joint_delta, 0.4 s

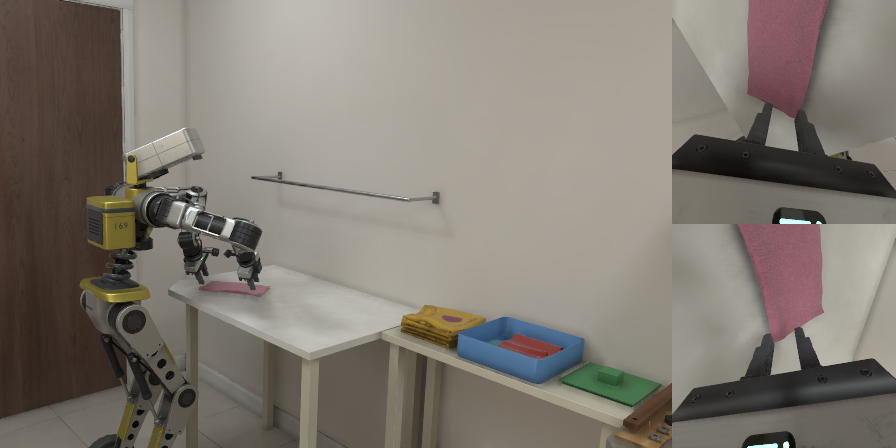R joints 69 72 -96 131 43 -45 -48, 396 -199 56, 49 31 -81, 69 44 58, 30. L joints 91 -15 -116 113 70 -100 74, 282 -19 57, 49 31 -81, -69 -44 -58, 33. Torso joints 398. Base. Camera -883 -2023 649, 67 72 -16, 74 -67 4

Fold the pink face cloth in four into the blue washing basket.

R499457531582478317696504 L550600510572468579345504 B500500500
